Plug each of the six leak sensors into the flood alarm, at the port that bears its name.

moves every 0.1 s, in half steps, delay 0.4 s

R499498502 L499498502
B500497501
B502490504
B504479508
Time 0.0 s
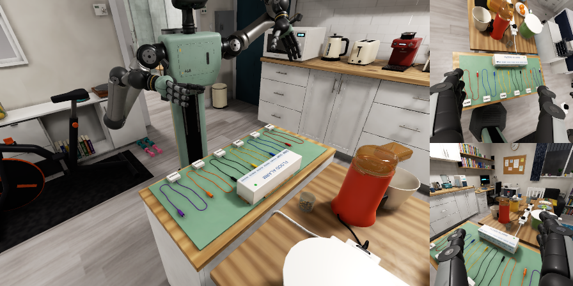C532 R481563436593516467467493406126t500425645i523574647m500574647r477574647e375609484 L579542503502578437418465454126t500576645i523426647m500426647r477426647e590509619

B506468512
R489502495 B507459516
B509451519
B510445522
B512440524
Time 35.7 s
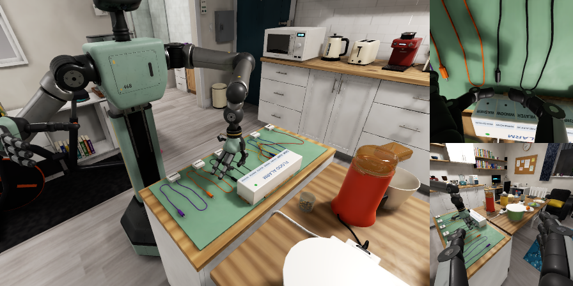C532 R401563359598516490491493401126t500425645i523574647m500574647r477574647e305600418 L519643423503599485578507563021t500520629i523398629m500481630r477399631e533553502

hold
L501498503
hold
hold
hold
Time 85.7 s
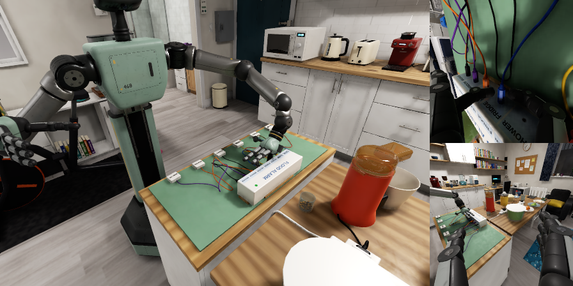C532 R401563359598516490491493401126t500425645i523574647m500574647r477574647e305600418 L546649430451572450556569545021t500520629i523403634m500482630r477398630e536565521

L478498519i500497498
L475492530
L475482539i500496497
L486462546i500498498
L495442550501500498500
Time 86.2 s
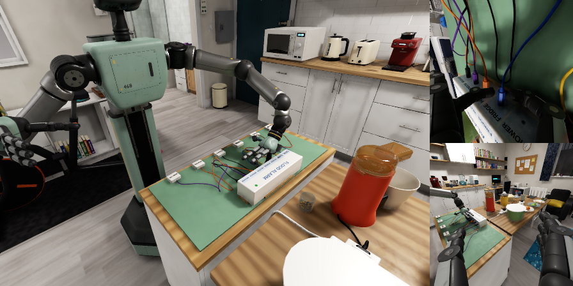C532 R402563359598516490491493401126t500425645i523574647m500574647r477574647e305600418 L545649431452572450556569545021t500520629i523401632m500482630r477398630e537565524

L500430553501498487500
L499424555504496477500i500498498
L496430551504494471500i500497497
L495440544504494467500
L498450539505496465500
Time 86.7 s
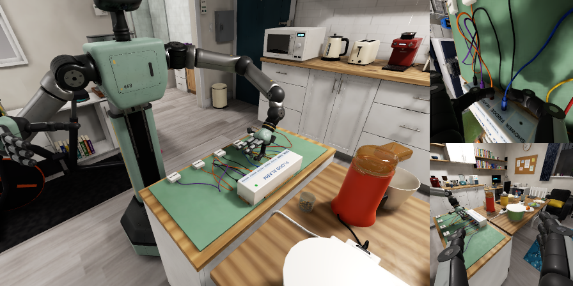C532 R402563359598516490491493401126t500425645i523574647m500574647r477574647e305600418 L541642441452572450557569545021t500520629i523399631m500482630r477398630e537562539

L498456539506496463500
L497464540508494464500
L496468542509494465500
L496474542509494465500
L495482544509494465500
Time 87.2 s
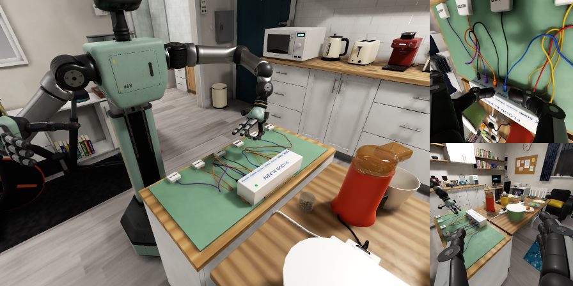C532 R401563359598516490491493401126t500425645i523574647m500574647r477574647e305600418 L541625454477584451571549551021t500520629i523400631m500482630r477398629e535552559

L497488545510494467500
L498490543511494470500
L497492536510494474500
L498496528507496479500
L498498519506498487500
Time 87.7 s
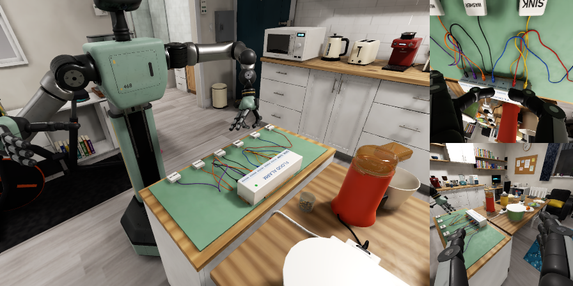C532 R402563359598516490491493401126t500425645i523574647m500574647r477574647e305600418 L541617465509590458579519558021t500520629i523400631m500482630r477398629e531548569

L499500513503498493500
L499500506502498496500
hold
hold
hold
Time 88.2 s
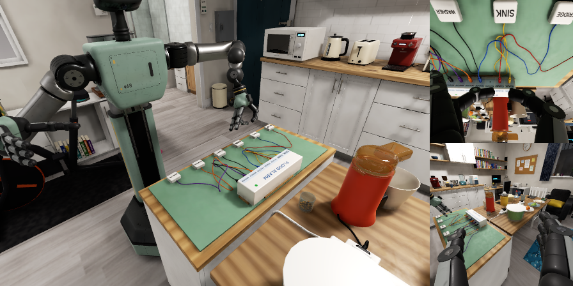C532 R402563359598516490491493401126t500425645i523574647m500574647r477574647e305600418 L541616474530589466578498562021t500520629i523400631m500482630r477398629e531547570

hold
L498498504
L498500504
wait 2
L499498502
hold
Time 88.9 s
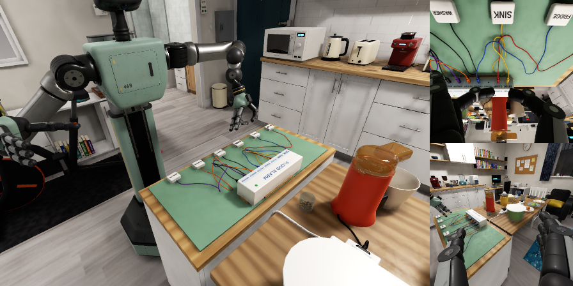C532 R402563359598516490491493401126t500425645i523574647m500574647r477574647e305600418 L541616474532589467578496563021t500520629i523400631m500482630r477398629e531547570

hold
hold
hold
hold
hold
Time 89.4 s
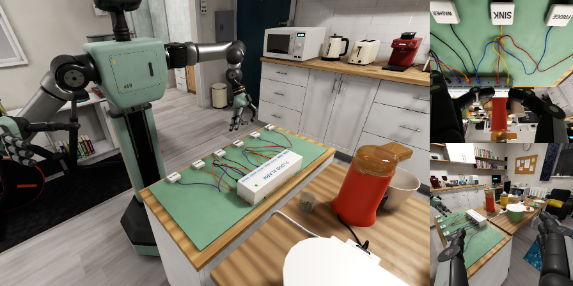C532 R402563359598516490491493401126t500425645i523574647m500574647r477574647e305600418 L541616475531589467578496563021t500520629i523400631m500482630r477398629e531548570

hold
hold
hold
hold
hold
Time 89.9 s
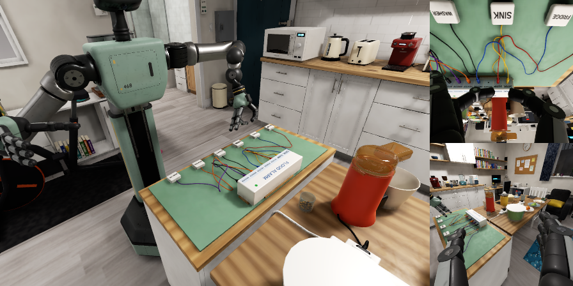C532 R402563359598516490491493401126t500425645i523574647m500574647r477574647e305600418 L541616475531589467578496563021t500520629i523400631m500482630r477398629e531548570

done
